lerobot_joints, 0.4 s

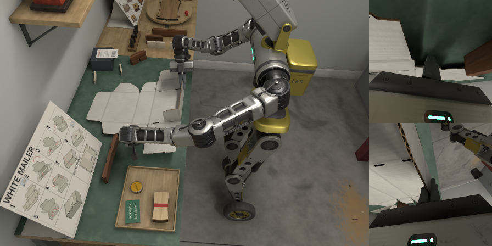R joints 37 24 -35 108 71 -101 149, 391 -53 111, -11 50 -86, -99 1 13, 3. L joints 75 32 -95 44 127 -68 89, 575 211 32, 0 -56 -83, 100 0 0, 0. Torso joints 473. Base. Camera 352 977 1082, 1 -64 -77, -100 -6 4
{"right_j1.pos": 36.8, "right_j2.pos": 24.0, "right_j3.pos": -35.1, "right_j4.pos": 107.8, "right_j5.pos": 70.8, "right_j6.pos": -101.1, "right_j7.pos": 148.6, "right_grip.pos": 3, "left_j1.pos": 74.9, "left_j2.pos": 32.3, "left_j3.pos": -95.4, "left_j4.pos": 43.6, "left_j5.pos": 127.4, "left_j6.pos": -68.0, "left_j7.pos": 88.6, "left_grip.pos": 0, "t1.pos": 472.7, "forward.pos": 0.0, "left.pos": 0.0, "turn_left.pos": 0.0}

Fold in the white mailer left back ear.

{"right_j1.pos": 32.5, "right_j2.pos": 25.4, "right_j3.pos": -38.0, "right_j4.pos": 110.2, "right_j5.pos": 64.4, "right_j6.pos": -96.3, "right_j7.pos": 146.1, "right_grip.pos": 4, "left_j1.pos": 82.5, "left_j2.pos": 30.5, "left_j3.pos": -102.0, "left_j4.pos": 53.6, "left_j5.pos": 123.4, "left_j6.pos": -64.4, "left_j7.pos": 102.4, "left_grip.pos": 0, "t1.pos": 472.4, "forward.pos": -0.1, "left.pos": 0.0, "turn_left.pos": 0.0}
